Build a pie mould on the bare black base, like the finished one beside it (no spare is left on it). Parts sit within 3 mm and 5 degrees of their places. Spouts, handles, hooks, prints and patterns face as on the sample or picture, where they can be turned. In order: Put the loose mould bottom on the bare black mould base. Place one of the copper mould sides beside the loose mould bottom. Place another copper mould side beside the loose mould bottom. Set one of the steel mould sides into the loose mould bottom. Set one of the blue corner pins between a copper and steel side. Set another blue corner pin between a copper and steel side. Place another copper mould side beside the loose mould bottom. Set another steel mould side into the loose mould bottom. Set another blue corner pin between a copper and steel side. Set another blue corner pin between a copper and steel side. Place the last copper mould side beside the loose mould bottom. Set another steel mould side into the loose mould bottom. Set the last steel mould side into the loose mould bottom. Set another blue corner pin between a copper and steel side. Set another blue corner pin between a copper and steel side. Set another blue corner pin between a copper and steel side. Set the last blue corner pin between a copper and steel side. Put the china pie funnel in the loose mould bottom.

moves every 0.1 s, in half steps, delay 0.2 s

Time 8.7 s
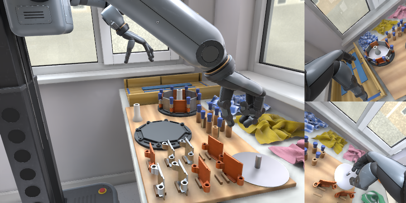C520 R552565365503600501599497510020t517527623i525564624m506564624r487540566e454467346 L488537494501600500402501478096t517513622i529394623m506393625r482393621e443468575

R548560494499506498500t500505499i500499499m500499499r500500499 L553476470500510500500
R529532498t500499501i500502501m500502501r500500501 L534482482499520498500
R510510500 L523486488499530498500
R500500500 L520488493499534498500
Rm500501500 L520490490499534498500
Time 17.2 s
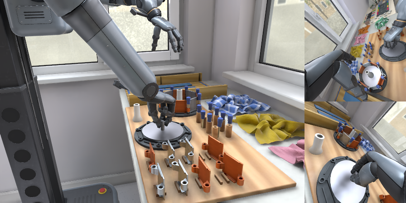C520 R502581412505600505572493569005t517535624i524555625m506558625r486543556e450470344 L512526481501600500420501560096t517513622i529394623m506393625r482393621e448464572

R500496500t500498500i500503500m500503500
R500486500t500494500i501508500m500505500r500499503
R500468500t500496500m500504500r500499505
R506458495500502500500m500502500r500499505
R522462479500506500500r500499506
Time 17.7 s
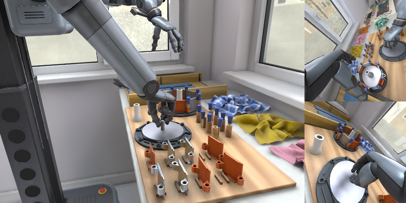C520 R502577412505600505572493569017t517530624i525562625m506564625r487542559e449467344 L512526481501600500420501560096t517513622i529394623m506393625r482393621e448464572

R535466466500508500500r500499505
R550476453501510502500r500499504e437538480
R565490436503512500500e430566477
R578492411503518500500r500500501e446560485
R586490408502520499500
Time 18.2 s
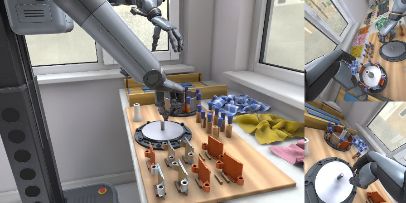C520 R512571404505600504577494563018t517529624i525564625m506564625r487540566e441469341 L512527481501600500420501560096t517513622i529394623m506393625r482393621e448464572

R578502424502518499500
R576504431499518498500
R567504440499516498500
R553502450500514500500
R533500468
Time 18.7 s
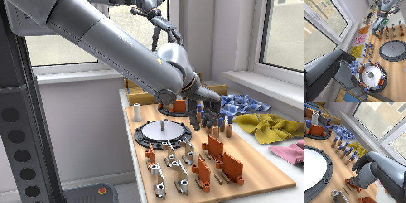C520 R535571381506600504588493548018t517529624i525564625m506564625r487540566e441479342 L512526481501600500420501560096t517513622i529394623m506393625r482393621e448464572

R513500488499504498500
hold
hold
R500502500
R499510498
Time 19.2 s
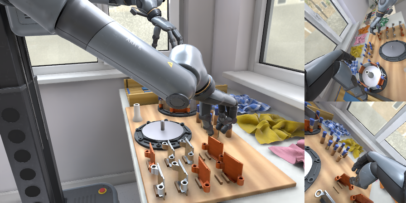C520 R538571378506600503589493545018t517529624i525564625m506564625r487540566e442480343 L512526481501600500420501560096t517513622i529394623m506393625r482393621e448464572

R499522498
R498528501
R500530500
R500526500
R498522501
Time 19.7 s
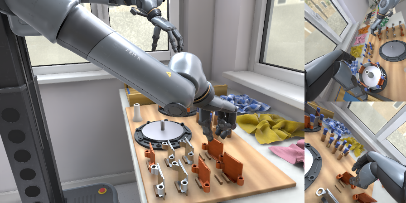C520 R538577378506600503589493545018t517529624i525564625m506564625r487540566e442485344 L512526481501600500420501560096t517513622i529394623m506393625r482393621e448464572

R498514501
hold
hold
hold
hold
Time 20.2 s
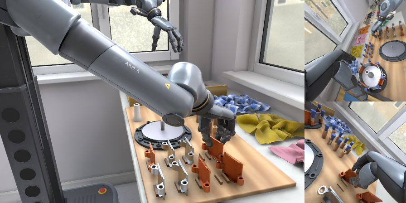C520 R538580378506600503589493545018t517529624i525564625m506564625r487540566e442488345 L512526481501600500420501560096t517513622i529394623m506393625r482393621e448464572

Rt500503500i500497500m500497500
Rt500505500i499495500m500494500
Rt500505500i499494500
Rt500505500i499494500m500494500
Rt500504500i499494500m500494500
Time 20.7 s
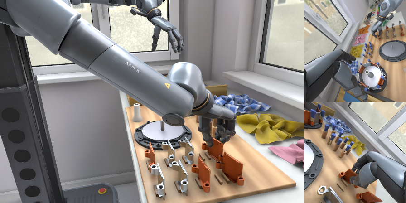C520 R538580378506600503589493545010t517533624i525560625m506559625r487540566e442488345 L512526481501600500420501560096t517513622i529394623m506393625r482393621e448464572

Rt500504500i499494500m500494500
Rt500505500i500495500m500495500
Rt500501499i500498499m500499499
R500500500t502515495i499492497m500493496r500500499
Rt504528487i499485493m500486492r500500497
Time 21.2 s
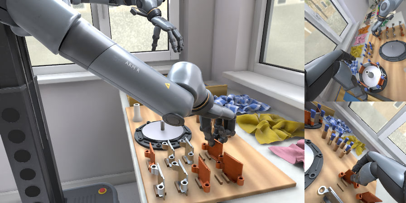C520 R538580378506600503589493545001t517537624i524554625m506554625r487540566e442488345 L512526481501600500420501560096t517513622i529394623m506393625r482393621e448464572

R500496500t506537480i498481490m500482489
R500484500i498480490r500500497
R500470500i498480490m500482489r500500497
R500448500
R498430501i498479490r500500497
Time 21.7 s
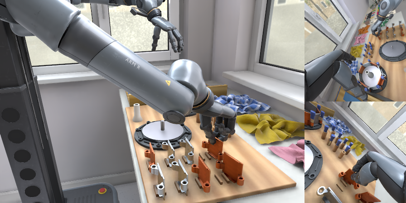C520 R538577378506600503589493545000t517540623i524553625m506552624r487540562e442485344 L512526481501600500420501560096t517513622i529394623m506393625r482393621e448464572

R495432504501496502500
R490446507500490503500r500501497e488468491
R484464509498478501500e485490494
R477480510500468500500
R472488513500464500500r500501498
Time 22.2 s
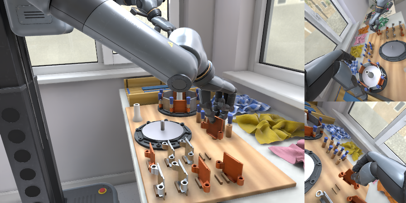C520 R536562379505600503585494553000t517540623i524553625m506552624r487541558e440474341 L512526481501600500420501560096t517513622i529394623m506393625r482393621e448464572

R469492516500464500500
R469494516500464503500
R469496516500464503500
R471498514500466500500
R469500516500464500500
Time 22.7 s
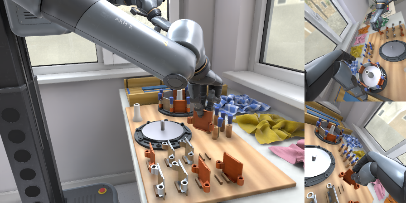C520 R528559383503600504562495578000t517540623i524553625m506552624r487542556e437476341 L512526481501600500420501560096t517513622i529394623m506393625r482393621e448464572

R469498516501464502500
R469498516501464502500
R469500516500464500500
R469502516500466500500
R469502516501466502500
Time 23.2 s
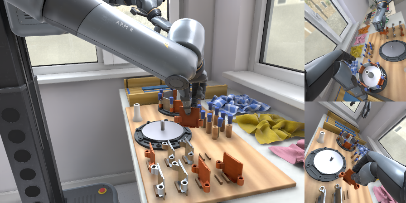C520 R518559388501600506529494596000t517540623i524553625m506552624r487542556e437478341 L512526481501600500420501560096t517513622i529394623m506393625r482393621e448464572

R469502516501464502500
R469504516500464500500
R469506516500464500500
R471510514503464500500
R474516512503466500500
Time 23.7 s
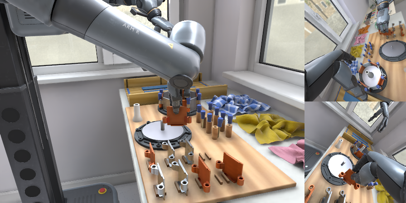C520 R510561392499600507495493600000t517540623i524553625m506552624r487542556e439480342 L512526481501600500420501560096t517513622i529394623m506393625r482393621e448464572

R480532510501476502500
R489548506500488500500
R495552504500496500500
R498546501
R500528500
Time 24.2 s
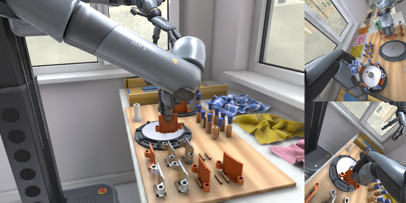C520 R506570394498600508480492598000t517540623i524553625m506552624r487542556e442487345 L512526481501600500420501560096t517513622i529394623m506393625r482393621e448464572

hold
hold
hold
hold
R500500500500498500500
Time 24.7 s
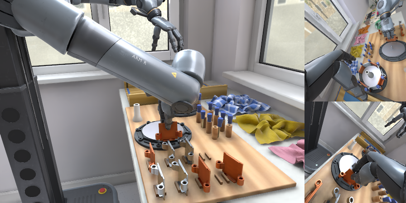C520 R506574394498600508480492598000t517540623i524553625m506552624r487542556e442489346 L512526481501600500420501560096t517513622i529394623m506393625r482393621e448464572

R502500499506494501500
R502502499510490503500
R500508500507492502500
R501510502
R498510501t505535481i498478489m500483490r500501500
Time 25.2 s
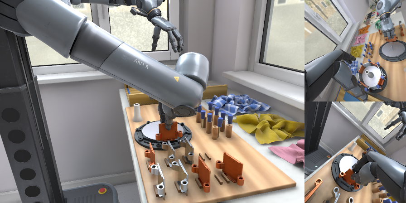C520 R506575394496599512475487596000t517540623i524553625m506552624r487542556e444492347 L512526481501600500420501560096t517513622i529394623m506393625r482393621e448464572

R500510500
R500512500
R500510500
hold
hold
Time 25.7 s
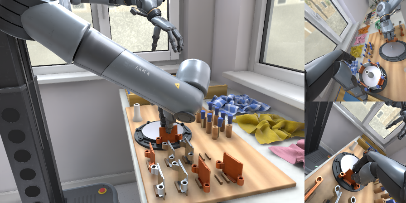C520 R506578394496599512475487596000t516540623i524553625m506552624r486543556e445494348 L512526481501600500420501560096t517513622i529394623m506393625r482393621e448464572

Rt504525488i499484493m500487493
R499500498t501508497i500495498m500496498
Rt500499500i500501500m500501500
R500500500t500499500i500501500
R500498500t500499500i500502500m500502500
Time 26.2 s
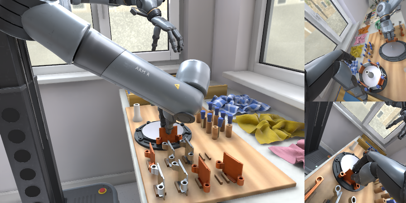C520 R506578394496599512475487596000t516538623i524554625m506553625r486543556e444494348 L512526481501600500420501560096t517513622i529394623m506393625r482393621e448464572

R500492500t500498500i500502500m500502500
R500476500t500494500i501509500m500508500r500499502
R500460500t500490500i501509500m500509500r500498506
R498460497498510501500t500492500r500497507
R494468492498520501500t500497501i500503500r500498506
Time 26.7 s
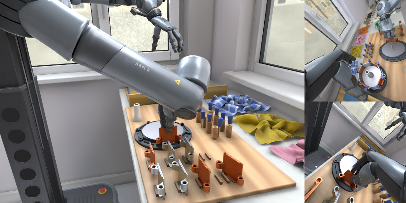C520 R506572394496599512476487596016t516530623i525563625m506562625r487541560e444491347 L512526481501600500420501560096t517513622i529394623m506393625r482393621e448464572

R492478486498528501500r500499505
R492486483498534501500t500502500r500500503e461476482
R491492482497538502500
R490494480496538501500
R488496481497536500500r500500501
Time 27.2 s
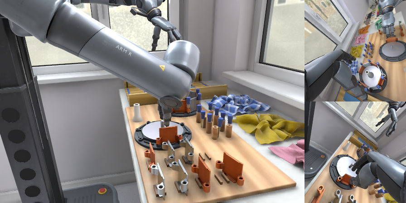C520 R504567390497599510506490599018t516530624i525564625m506564625r487540566e435483342 L512526481501600500420501560096t517513622i529394623m506393625r482393621e448464572

R488496481498536501500
R490498480498538501500
R490498480497538500500
R489500478497538500500
R490500480497536500500
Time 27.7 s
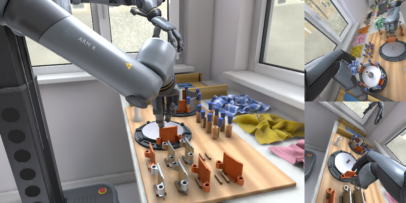C520 R501566384500600508541493591018t516530623i525564625m506564625r487540567e425474338 L512526481501600500420501560096t517513622i529394623m506393625r482393621e448464572

R490500480498536501500
R488500481498538501500
R488500481499538498500
R490502480499536498500
R490502480499536498500
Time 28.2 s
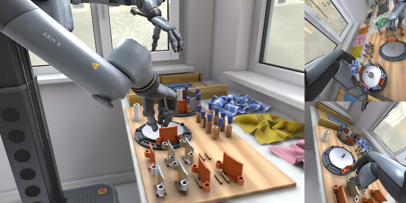C520 R499566379503600506570494571018t516530623i525564625m506564625r487540567e416468337 L512526481501600500420501560096t517513622i529394623m506393625r482393621e448464572

R488502481499536498500
R488504481499538498500
R490506480499538498500
R491508482499536498500
R490510483499536498500
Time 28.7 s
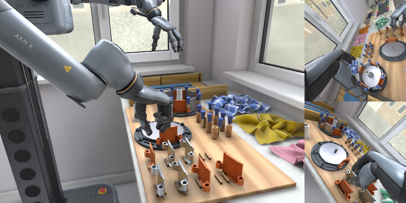C520 R496567374505600504589494545018t516530623i525564625m506564625r487540567e409465337 L512526481501600500420501560096t517513622i529394623m506393625r482393621e448464572

R492514486499532498500
R494518489500526500500
R496512495500516500500
R499504498
hold
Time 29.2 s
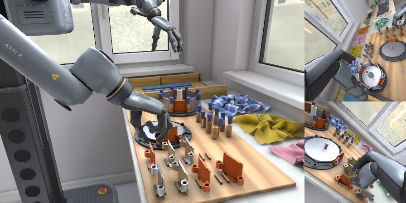C520 R494571370506600502598493520018t516530623i525564625m506564625r487540567e407466337 L512526481501600500420501560096t517513622i529394623m506393625r482393621e448464572

hold
R500510500
R501522502
R501528502
R500530500
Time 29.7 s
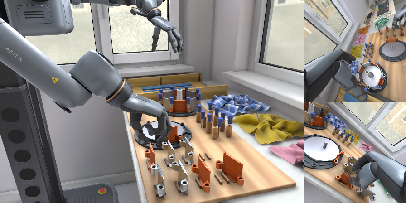C520 R494573370506600501598493520018t516530623i525564625m506564625r487540567e407468338 L512526481501600500420501560096t517513622i529394623m506393625r482393621e448464572

R499528498
R498524501
R498512501
hold
R500500500
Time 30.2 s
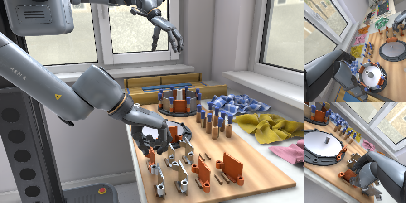C520 R494580371506600501598493520018t516530623i525564625m506564625r487540567e407475338 L512526481501600500420501560096t517513622i529394623m506393625r482393621e448464572

hold
Rt500502500i500496499m500497499
Rt500504500i499493499m500494499
Rt500504500m500495500
Rt500504500m500496500
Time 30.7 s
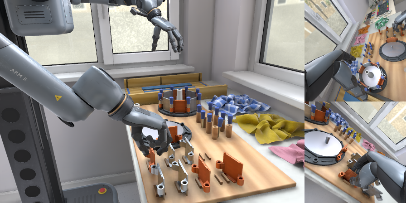C520 R494580371506600501598493520011t516532623i525560624m506560624r487540567e407475338 L512526481501600500420501560096t517513622i529394623m506393625r482393621e448464572

Rt500504500i500496500m500496500
Rt500504500m500495500
Rt500504500i500496500
Rt500504500i500496500m500495500
Rt501506498i500498499m500497498
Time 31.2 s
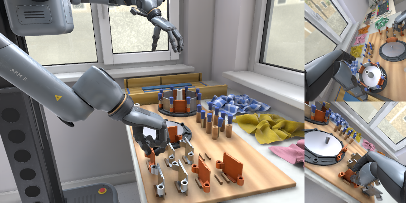C520 R494580371506600501598493520002t516537624i524555624m506555625r487540567e407475338 L512526481501600500420501560096t517513622i529394623m506393625r482393621e448464572

Rt503520492i499491496m500491495r500500498
Rt505533483i499485492m500486491r500500497
Rt505535480i499482491m500484490
R500496500i498481491m500483490r500500497
R500484500t506534481r500500497
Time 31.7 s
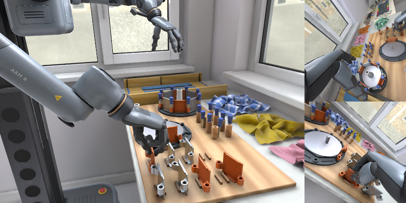C520 R494580371506600501598493520000t516540622i524554624m506553624r487540564e407475338 L512526481501600500420501560096t517513622i529394623m506393625r482393621e448464572

R500468500r500500497
R500448500r500500497e504446495
R498432501e503430498 Le502500499
R498444507r500501497e503444500
R500464513500500497500e494476502
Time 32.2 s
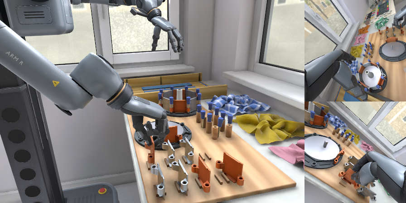C520 R494567371506600501598493520000t516541622i524554624m506553624r487540560e407464337 L512526481501600500420501560096t517513622i529394623m506393625r482393621e448464572

R501474512e470506503
R498476507500500500500t506533482r500501498e451524504
R492478509e453530508
R491480512e463520508
R493478520e469522508
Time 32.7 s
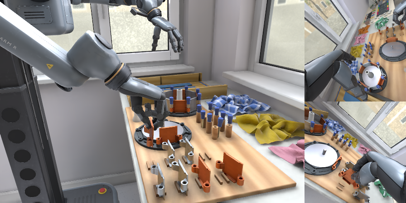C520 R494561373507600502598492520000t516541622i524554624m506553624r487542557e399465339 L512526481501600500420501560096t517513622i529394623m506393625r482393621e448464572

R488484551498500501500e473530508
R481488582
R479494598
R477500600
R476506598
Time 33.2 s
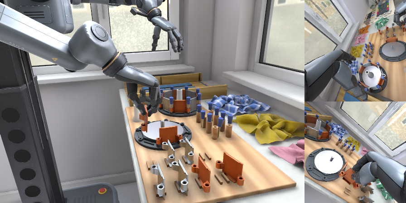C520 R490557392507600501598493520000t516541622i524554624m506553624r487542557e393474341 L512526481501600500420501560096t517513622i529394623m506393625r482393621e448464572

R480520590
R487548562e512570519
R492570533e502564523
R495568514e497548522
R497550502e496530515
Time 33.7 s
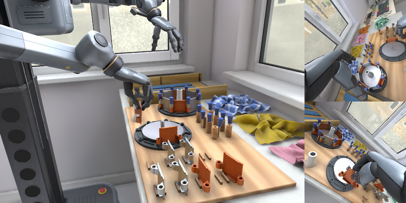C520 R486569410507600501598493520000t516541622i524554624m506553624r487542557e395493346 L512526481501600500420501560096t517513622i529394623m506393625r482393621e448464572

R499526498t506532483i498480490r500501500e498514507
Re500504503
hold
hold
hold
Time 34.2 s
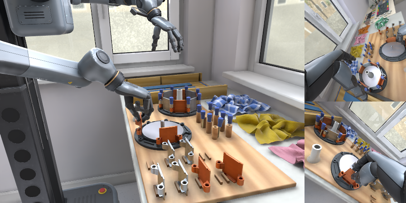C520 R486573409507600501598493520000t516541622i524554624m506553624r486543556e395497348 L512526481501600500420501560096t517513622i529394623m506393625r482393621e448464572

hold
hold
R499498498
hold
hold
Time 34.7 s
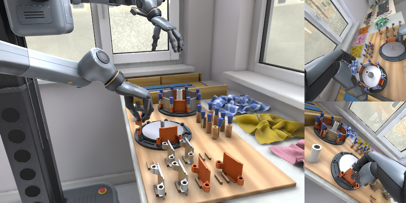C520 R486573409507600501598493520000t516541622i524554624m506553624r486543556e395497348 L512526481501600500420501560096t517513622i529394623m506393625r482393621e448464572

hold
R498500501500496493500
R497504502498488484500
R494508502498486484500
R497510500
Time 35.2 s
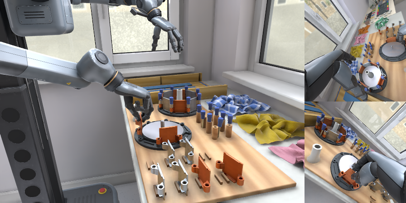C520 R486574410513599501596487524000t516541622i524554624m506553624r486543556e391498350 L512526481501600500420501560096t517513622i529394623m506393625r482393621e448464572

R500510500
R503512500
R503512500i498479489
R500510500
R497506500
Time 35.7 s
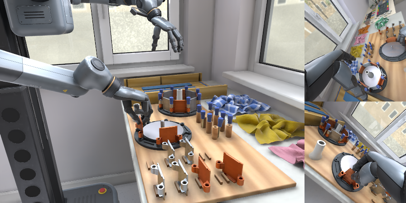C520 R486577410516599501595484527000t516541622i524554624m506553624r486543556e389500352 L512526481501600500420501560096t517513622i529394623m506393625r482393621e448464572

hold
hold
Rt505530484i498480490
R500502500t502516494i499490496m500492496
Rt500499500i500501500m500500501
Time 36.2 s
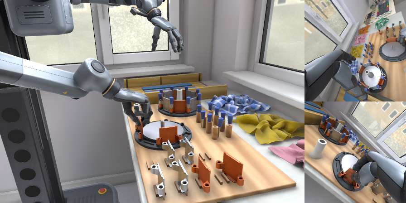C520 R485578410516599501595484527000t516541622i524554624m506553624r486543556e389500352 L512526481501600500420501560096t517513622i529394623m506393625r482393621e448464572

Rm500501500
Rt500499500i500501500m500502500
R500498500t500499500i500502500m500502499
R500492500t500497500i500503500m500503500
R500478500t500491500i501508500m500508500r500499504
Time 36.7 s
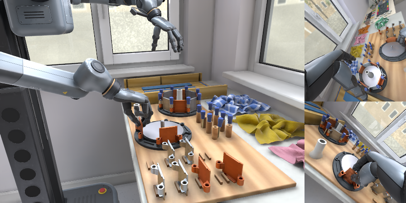C520 R485577410516599501595484527002t516538623i524557625m506556625r486543556e389500352 L512526481501600500420501560096t517513622i529394623m506393625r482393621e448464572

R502464496i501506500r500498506
R515454476501502502500t500494501r500497507e522456469
R530454453500504503500r500499506
R542470433501504504500r500500504
R548488421502504506500r500500503
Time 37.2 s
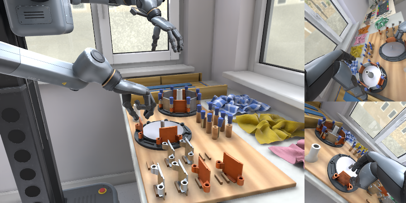C520 R488568404515599501595485526018t516529624i525563625m506564625r487540564e393491346 L511526481501600500420501560096t517513622i529394623m506393625r482393621e448464572

R554494415499504506500
R552498416499506506500
R550504417501506504500
R546508425501504504500
R534516445500504503500
